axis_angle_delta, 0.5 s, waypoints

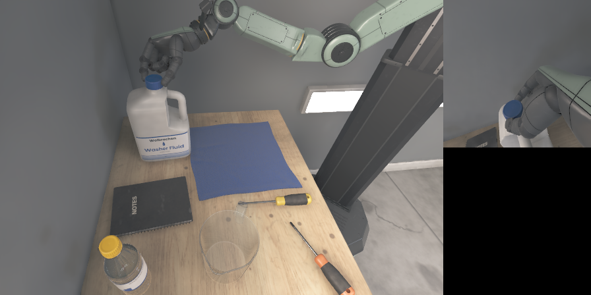R 644 -592 270, 75 23 -62, 29 -96 0, 24, tips 19 25 149, 20 84 150, 8 52 78, -14 49 71. Camera 999 -117 594, -58 -39 -72, -60 80 5

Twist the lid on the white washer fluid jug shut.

position: 0.0 0.4 -0.7; rotation: 0.01 -0.01 -1.00 26.4; gripper: 0.9; thumb: 0.3 3.3 -0.9; index: 0.5 -3.1 -1.0; middle: 0.0 0.1 -0.2; ring: 0.0 0.3 -0.4
